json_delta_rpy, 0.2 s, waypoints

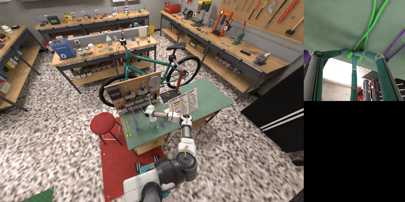R 411 -196 14, -47 -7 -88, -3 -99 10, 15, tips 0 -28 199, 6 3 199, -6 3 200. Base. Camera 11 -29 1168, 57 -17 -80, -30 -95 -1

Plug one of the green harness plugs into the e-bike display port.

{"arm": {"position": {"x": -0.3, "y": -0.3, "z": -2.5}, "rotation": {"roll": -0.2, "pitch": -0.1, "yaw": -0.1}, "grip": 0.09, "thumb": {"thumb_x": 0.0, "thumb_y": -2.9, "thumb_z": 1.0}, "index": {"index_x": -0.9, "index_y": 0.5, "index_z": 0.8}, "middle": {"middle_x": 0.5, "middle_y": -0.1, "middle_z": -0.1}}}
